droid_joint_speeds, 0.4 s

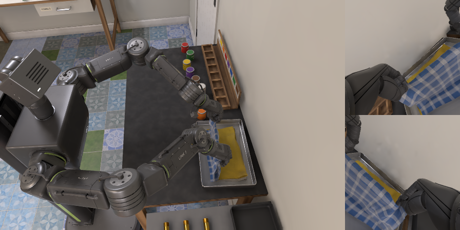R joints 111 21 -121 81 74 -52 72, 657 -81 133, 5 0 -100, 100 -1 5, 0, tips 11 45 99, 18 38 104, 4 50 106, -10 38 102, -23 40 92. L joints 102 27 -107 82 66 -59 65, 659 102 132, 5 0 -100, -100 0 -5, 0, tips 15 -40 101, 19 -49 105, 7 -45 105, -11 -41 102, -23 -42 92. Torso joints 636. Base. Camera 501 -534 998, -2 62 -79, 100 -3 -5

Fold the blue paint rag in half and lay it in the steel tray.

[0.09, 0.08, -0.03, 0.25, -0.07, -0.05, 0.17, 1.00, 0.000, 0.000, 0.000, 0.000, 0.000, 0.000, 0.000, 0.000, 0.000, 0.000, 0.000, 0.000, 0.000, 0.000, 0.000, 0.05, 0.10, -0.01, 0.26, -0.06, -0.08, 0.14, 1.00, 0.000, 0.000, 0.000, 0.000, 0.000, 0.000, 0.000, 0.000, 0.000, 0.000, 0.000, 0.000, 0.000, 0.000, 0.000, -0.003, 0.000, 0.000, 0.000]
